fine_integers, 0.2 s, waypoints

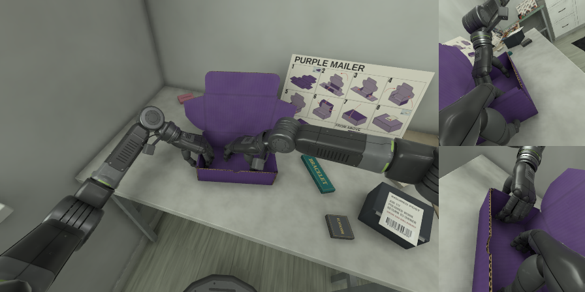R 500 -40 17, 2 2 -100, 53 85 3, 84, tips 13 -4 124, 21 94 125, 4 94 125, -12 95 122, -27 95 107. L 485 88 21, -10 -19 -98, -3 98 -18, 12, tips 16 -36 122, 20 -61 125, 4 -63 124, -12 -64 120, -27 -65 108. Base. Head 3 44. Camera 109 5 545, 67 4 -74, 5 -100 0
50028,-4006,1739,8608,30115,415,8364,1332,-423,12414,2125,9442,12538,407,9440,12510,-1216,9509,12171,-2745,9470,10714,48464,8822,2141,260,-30210,2835,1152,1591,-3559,12204,2017,-6145,12450,383,-6278,12418,-1248,-6423,12042,-2692,-6507,10849,0,0,0,524,7680

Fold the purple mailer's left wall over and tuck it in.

49906,-4114,1002,8611,30101,576,6871,1572,157,12465,2117,9378,12583,411,9423,12520,-1213,9528,12170,-2766,9601,10694,48438,8978,2171,338,-30212,2718,0,1786,-5944,11194,2020,-4485,11793,404,-5541,12138,-1246,-6081,11951,-2650,-6390,10818,5,0,2,527,7679
